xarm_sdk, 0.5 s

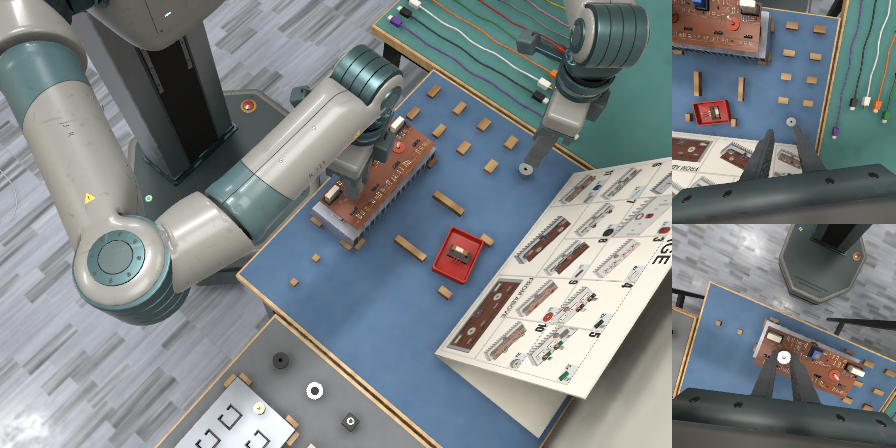R 521 -60 96, 0 0 -100, -25 97 0, 22. L 707 169 117, -1 0 -100, -26 96 0, 35. Base. Camera 767 -409 920, -25 31 -92, 76 65 0
right.set_servo_cartesian([520.9, -60.3, 96.2, -179.9, -0.3, -165.5])
right.set_gripper_position(147)
left.set_servo_cartesian([706.9, 168.5, 117.2, 179.7, -0.2, -164.7])
left.set_gripper_position(236)
base.move(0.0, 0.0, 0.0)

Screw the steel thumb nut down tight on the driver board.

right.set_servo_cartesian([520.8, -60.9, 96.3, -179.8, -0.3, -165.2])
right.set_gripper_position(246)
left.set_servo_cartesian([706.7, 168.4, 117.4, 179.7, -0.2, -164.7])
base.move(-0.1, 0.2, 0.0)
